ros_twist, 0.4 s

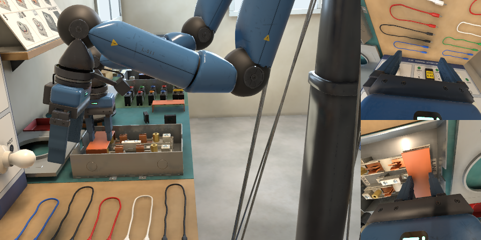R 539 -32 81, 0 0 -100, 100 0 0, 40. L 525 305 203, 24 5 -97, -1 100 5, 94. Base. Camera 303 925 475, 0 -94 -35, -100 1 -3

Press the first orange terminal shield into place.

right_twist: {linear: {x: -0.020, y: -0.053, z: 0.065}, angular: {x: 0.00, y: 0.00, z: 0.23}}
right_gripper: {position: 0.072}
left_twist: {linear: {x: 0.000, y: 0.000, z: 0.000}, angular: {x: 0.00, y: 0.00, z: 0.00}}
left_gripper: {position: 0.094}
cmd_vel: {linear: {x: 0.000, y: 0.000}, angular: {z: 0.000}}
